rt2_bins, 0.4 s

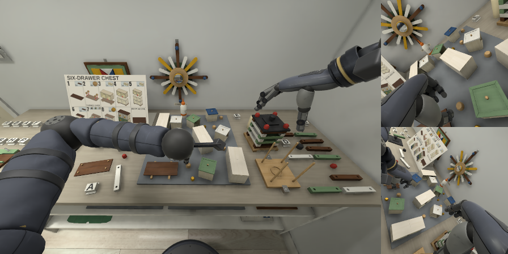R 420 -251 281, 0 0 -100, 82 58 0, 96, tips 15 -12 123, 21 106 124, 4 106 125, -13 107 122, -28 104 102. L 428 11 81, 0 0 -100, -100 -1 0, 16, tips 15 -25 124, 15 -69 125, 6 -44 74, -10 -40 66, -21 -39 59. Base. Head -1 42. Camera 134 -2 496, 75 -1 -66, -1 -100 0

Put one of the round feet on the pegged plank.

0 128 128 128 128 128 128 0 128 128 128 128 128 128 128 128 128 128 128 128 128 128 128 128 124 126 128 128 128 203 128 128 128 128 128 128 128 128 128 128 128 128 128 128 128 128 128 128 128 128
